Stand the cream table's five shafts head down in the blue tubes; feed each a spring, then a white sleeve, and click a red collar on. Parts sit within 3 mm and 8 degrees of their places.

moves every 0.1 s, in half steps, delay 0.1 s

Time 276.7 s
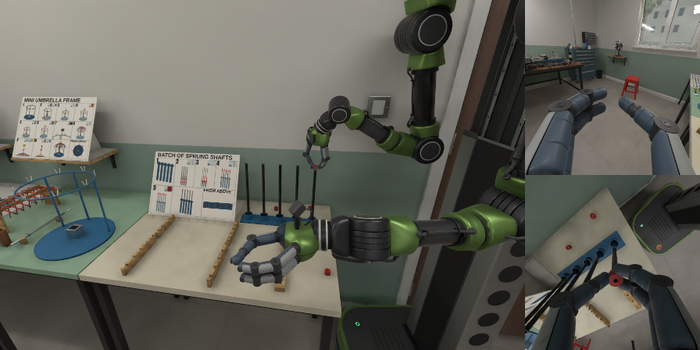C524 R549596484496600499577502436005t500489643i512510644m488513645e643575474 L491582335413508451451503587016t500517646i512484647m488484646e632577366

R503512503
R503500503
R501494501
R501488501
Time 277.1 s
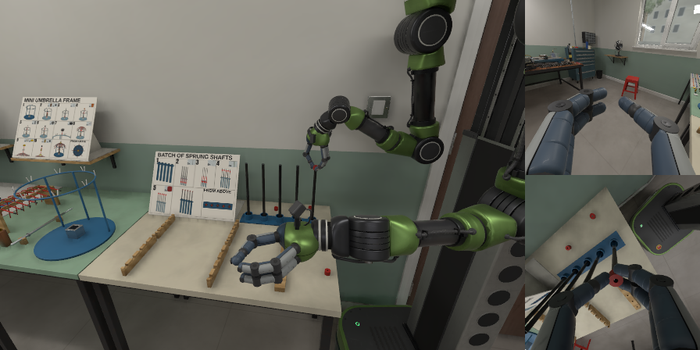C524 R549595484497600498577501436005t500490643i512510645m488514646e643575474 L490582335413508451451503587016t500517646i512484647m488484646e632577366

R500488500
hold
R503498500
R503506500
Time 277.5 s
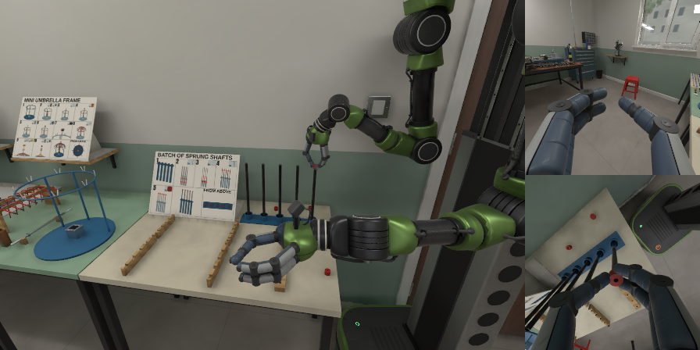C524 R549594484497600499577501436005t500490643i512511645m488514646e642575474 L490582336413508451451503587016t500517646i512484647m488484646e632577366

R503508500
R503506500
hold
hold
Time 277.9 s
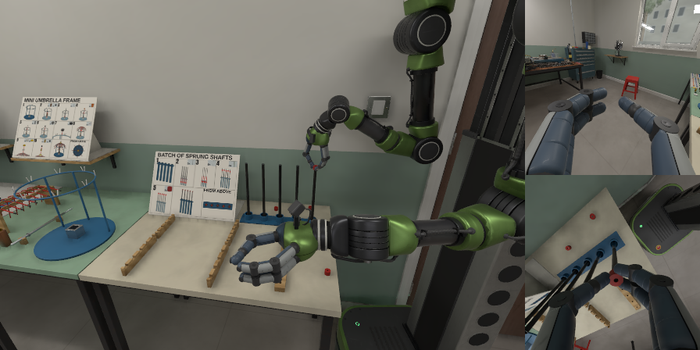C524 R549595484497600499577501436005t500490643i512511645m488514646e642575474 L490582336413508451451503587016t500517646i512484647m488484646e632577366

hold
hold
Ri500477488
R501502501
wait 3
Rt500522488i500481491m500479491
Rt500509496i500493497m500492497
Rt500499500i500501500m500501500
Rt500498500i500502500m500502500
Rt500497500i500503500m500503500
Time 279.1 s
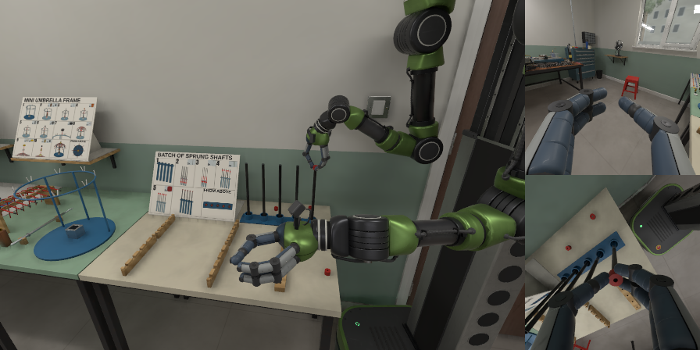C524 R549595484497600499577501436009t500487644i512512645m488515646e642575474 L490582336413508451451503587016t500517646i512484647m488484646e632577366

Rt500497500i500504500m500504500
Rt500489501i500513501m500510500
Rt500488501i500515501m500511500
Rt500491501i500510501m500507500
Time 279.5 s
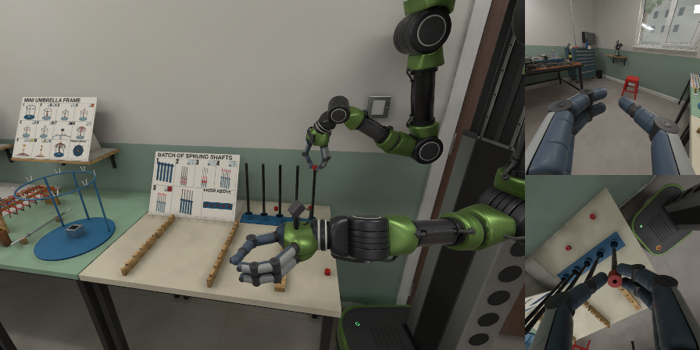C524 R549596484497600499577501436022t500481644i512519646m488521646e643575474 L490582336413508451451503587016t500517646i512484647m488484646e632577366

Rt500496501i500504501
R501498499
R501492499m500499500
R501486499t500499500
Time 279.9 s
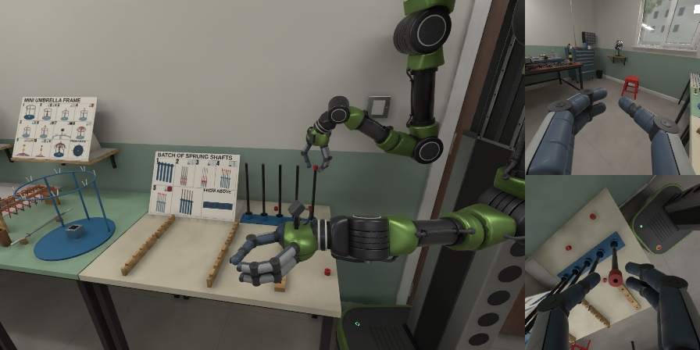C524 R549596484497600499577501436035t500474645i512526647m488526646e643575474 L490582336413508451451503587016t500517646i512484647m488484646e632577366

R503474500
R501464499
R495468477
R485480450500502497500
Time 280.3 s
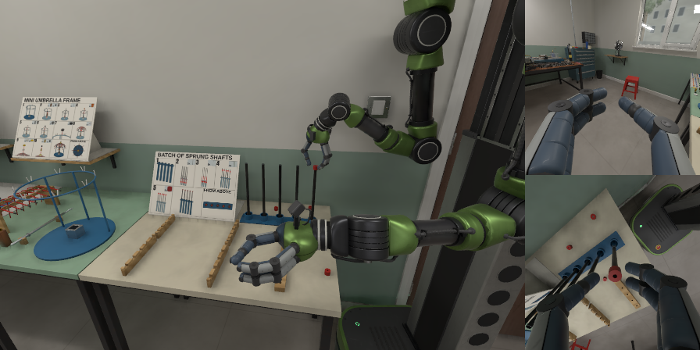C524 R549591484497600499577501436035t500473645i512526647m488525646e640575474 L490582336413508451451503587016t500517646i512484647m488484646e632577366

R483512419
R489542397
R497566385501500499500
R504580381
